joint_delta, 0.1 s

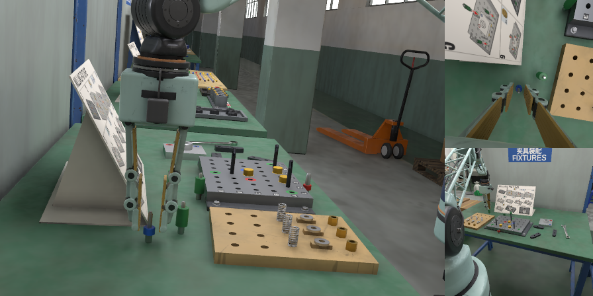R joints -27 66 56 0 59 117, 952 469 37, 0 0 -100, -100 0 0, 32. Torso joints 161. Camera 944 1317 351, -12 -97 -22, -99 10 10

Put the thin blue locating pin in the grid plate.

R500502504500491500500
